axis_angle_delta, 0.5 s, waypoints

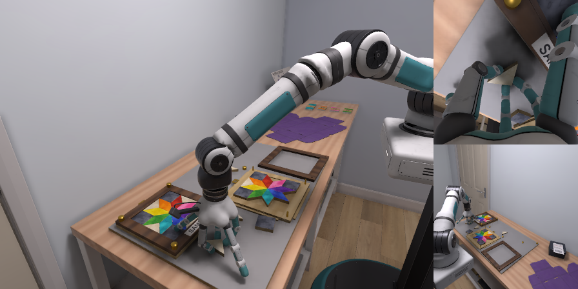R 535 502 26, 0 0 -100, -22 -97 0, 28, tips 0 -21 147, 111 -36 131, 13 18 147, -13 18 147, -110 -35 132. Base. Camera 296 937 520, 43 -81 -40, -89 -46 -3

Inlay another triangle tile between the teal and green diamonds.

position: -0.4 -2.0 4.4; rotation: -0.07 0.08 0.99 0.8; gripper: 2.5; thumb: 0.0 0.1 -0.1; index: -0.2 0.1 0.2; middle: -0.1 -0.1 -0.1; ring: 0.1 -0.1 0.0; little: 0.0 0.0 0.0
base: 0.0 0.0 0.0
